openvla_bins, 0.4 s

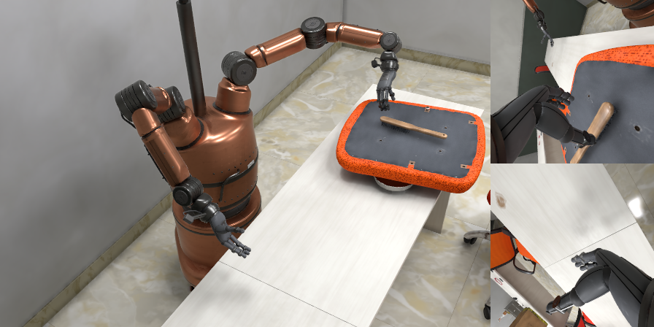R -8 224 1437, 83 27 -49, 9 80 59, 81, tips 12 -7 104, 18 86 105, 3 87 105, -10 87 102. L 525 -223 1870, 36 85 38, 62 -52 59, 69, tips 12 2 105, 17 -80 105, 3 -80 105, -11 -81 102. Camera 1241, -7 -78 -62

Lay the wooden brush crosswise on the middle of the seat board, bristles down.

128 128 128 128 128 128 255 128 128 128 128 128 128 128 128 128 128 128 128 103 96 128 128 129 129 220 128 128 128 128 128 128 128 128 128 128 128 128
